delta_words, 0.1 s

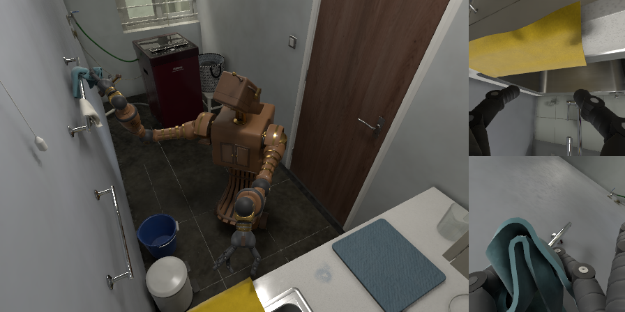R -748 630 1368, -64 -38 67, 26 72 65, 4, tips 0 -28 143, 23 86 142, 0 -6 144, -23 86 142. L 22 986 455, -5 67 -74, 100 0 -6, 62, tips 0 41 145, 23 -103 129, 0 -39 146, -23 -101 131. Camera 1998, -1 67 74, 100 1 0

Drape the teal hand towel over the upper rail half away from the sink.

R down 1 away 1 tipright 1 close 4t500514496i500502499m500476482r500502499 L left 1t500500500i500500500m500500500r500497497
